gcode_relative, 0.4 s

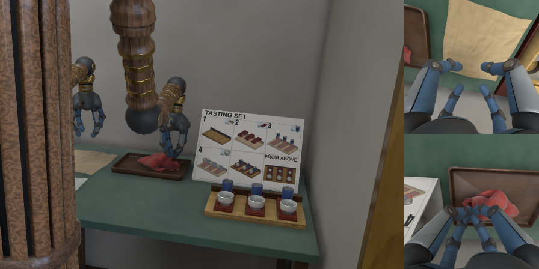R 701 -216 81, 1 0 -100, 68 73 1, 0, tips 0 -9 179, 13 3 179, -4 10 178, -14 -1 180. L 722 175 129, 7 1 -100, -84 54 -5, 66, tips 0 43 179, 43 0 179, 0 -43 179, -43 0 179. Base. Camera -776 -558 617, 95 14 -28, 17 -98 6

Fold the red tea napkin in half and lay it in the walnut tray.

T1 G91 G1 X-1.3 Y-2.2 Z-0.6 A0.4 B0.0 C-0.7 S0.0
T2 G91 G1 X0.6 Y-3.2 Z0.1 A0.1 B0.0 C-0.5 S62.8
T2 M100 (thumb) 0.0 -1.7 0.1
T2 M100 (index) -2.4 0.0 -0.2
T2 M100 (middle) 0.0 3.4 -0.1
T2 M100 (ring) 2.3 0.3 0.1
